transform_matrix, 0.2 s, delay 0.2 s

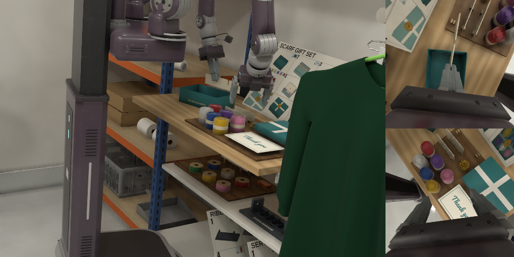R 310 -297 148, 13 48 -87, 97 -25 1, 94. L 373 111 121, 17 -34 -92, -91 -42 -1, 2. Base. Camera -484 -1800 568, 36 88 -30, 93 -35 10
right matrix: 0.217 0.968 0.130 0.310 0.842 -0.253 0.477 -0.297 0.494 0.006 -0.869 0.148; gripper: 0.094
left matrix: 0.389 -0.906 0.168 0.373 -0.839 -0.423 -0.341 0.111 0.380 -0.008 -0.925 0.121; gripper: 0.002
base: 0.000 0.000 0.000

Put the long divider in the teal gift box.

right matrix: 0.216 0.968 0.131 0.310 0.843 -0.253 0.475 -0.297 0.493 0.008 -0.870 0.148
left matrix: 0.463 -0.866 0.190 0.343 -0.803 -0.500 -0.324 0.174 0.375 -0.003 -0.927 0.112; gripper: 0.000
